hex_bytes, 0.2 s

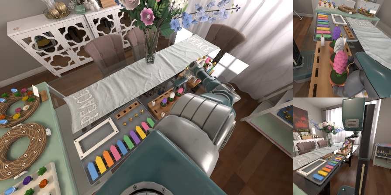R 250 666 416, 5 91 -41, -99 0 -13, 34, tips 16 14 124, 15 80 126, 6 45 63, -10 42 56, -22 42 51. Base. Head -46 60. Camera 756, 0 87 49, 100 0 0

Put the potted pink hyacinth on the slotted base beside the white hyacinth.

7B37FC83B7FB8BF7FCCEA800800800800800800800800800800800800800800800800800800800800
